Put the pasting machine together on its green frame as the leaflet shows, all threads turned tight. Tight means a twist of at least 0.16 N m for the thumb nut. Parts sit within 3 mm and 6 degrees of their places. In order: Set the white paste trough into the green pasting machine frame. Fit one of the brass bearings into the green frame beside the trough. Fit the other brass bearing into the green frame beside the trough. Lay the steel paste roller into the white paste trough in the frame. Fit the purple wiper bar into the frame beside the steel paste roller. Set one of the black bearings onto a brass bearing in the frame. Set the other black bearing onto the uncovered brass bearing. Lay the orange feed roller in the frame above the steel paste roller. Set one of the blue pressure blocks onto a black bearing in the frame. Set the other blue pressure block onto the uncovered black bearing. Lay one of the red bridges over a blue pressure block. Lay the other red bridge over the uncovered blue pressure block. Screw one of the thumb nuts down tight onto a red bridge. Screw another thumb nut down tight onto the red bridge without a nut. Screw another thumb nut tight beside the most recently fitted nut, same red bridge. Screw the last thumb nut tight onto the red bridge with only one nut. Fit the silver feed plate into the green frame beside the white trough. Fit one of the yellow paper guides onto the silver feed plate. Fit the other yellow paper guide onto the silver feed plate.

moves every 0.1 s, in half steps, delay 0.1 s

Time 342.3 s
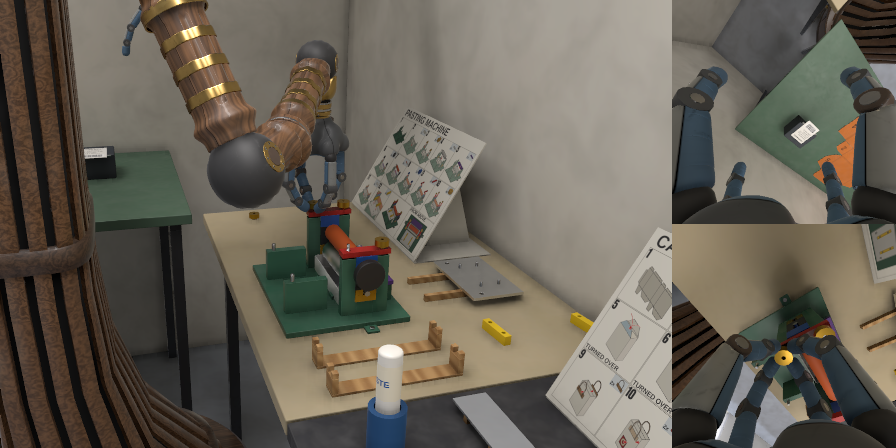C521 R492616575499600501546501411021t500480679i520500678m499520678r479499678e471571475 L383560732500600500531500405195t500610679i610500679m500390679r390500679e475470691

R499498498499584498500t500499500i501500500m501501500r499500500
R499500498499540498500t500499499i502500500m501501499
R499500498499508498500t500498499i502500499m501502499r499500499
Rt500498500i503500500m500502500r498500500
Rt500495500i505500500m500505500r495500499
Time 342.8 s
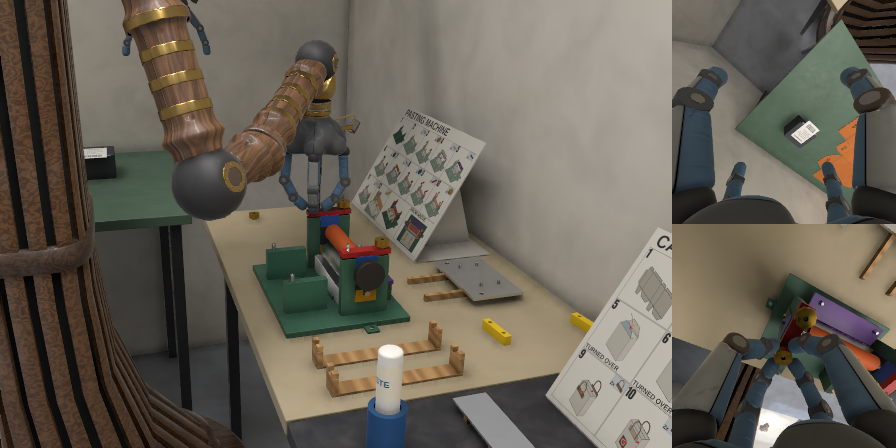C521 R493616575500600500499500400026t500477679i522500678m499522678r477500679e456579482 L383560732500600500531500405195t500610679i610500679m500390679r390500679e476470691

Rr495500499
Rm500503501r497500500
R497500497500480500500
R499500496500438500500i501500501m501501501
R500498497502406499500e588456460
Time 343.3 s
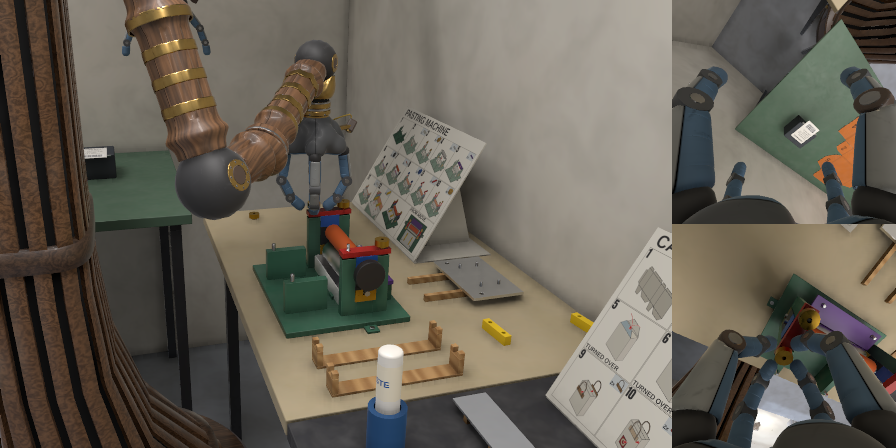C521 R492616575500600500512500401036t500472679i527500678m499528679r472500679e458578482 L383560732500600500531500405195t500610679i610500679m500390679r390500679e475470691

R500498497502396499500
R499500496500396500500
R499498496501396502500e594434476
R499498498501396502500
R499500498501396502500
